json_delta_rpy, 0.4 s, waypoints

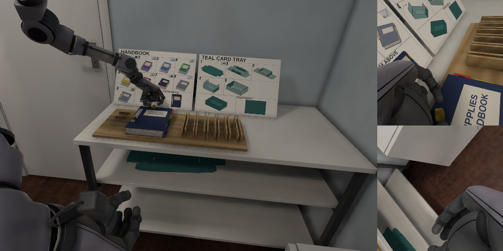R 273 -207 183, 37 90 -23, 26 -34 -91, 16, tips 15 31 124, 22 62 125, 5 62 125, -12 63 122, -31 63 109. L 381 474 63, 7 -39 -92, -92 -39 9, 15, tips 15 -26 108, 23 -67 110, 5 -44 74, -11 -40 66, -27 -38 59. Base. Camera 297 -485 491, 23 85 -48, 97 -23 5

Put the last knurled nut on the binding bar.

{"right": {"position": {"x": 0.0, "y": -0.1, "z": 0.0}, "thumb": {"thumb_x": 0.4, "thumb_y": -0.1, "thumb_z": 0.1}, "index": {"index_x": 0.3, "index_y": 0.7, "index_z": 0.0}, "middle": {"middle_x": 0.0, "middle_y": 0.2, "middle_z": 0.6}, "ring": {"ring_x": -0.2, "ring_y": 0.1, "ring_z": 0.1}, "little": {"little_x": 0.3, "little_y": 0.1, "little_z": 0.0}}, "left": {"position": {"x": -0.2, "y": 3.9, "z": 7.3}, "rotation": {"roll": 27.1, "pitch": 4.6, "yaw": 1.1}, "thumb": {"thumb_x": 0.0, "thumb_y": -0.1, "thumb_z": 0.0}, "index": {"index_x": -0.6, "index_y": -0.5, "index_z": 0.0}, "middle": {"middle_x": 0.0, "middle_y": 0.0, "middle_z": 0.1}, "ring": {"ring_x": 0.0, "ring_y": 0.0, "ring_z": 0.1}, "little": {"little_x": -0.1, "little_y": 0.0, "little_z": 0.1}}, "base": {"forward": 0.0, "left": 0.2, "turn_left": 0.0}}
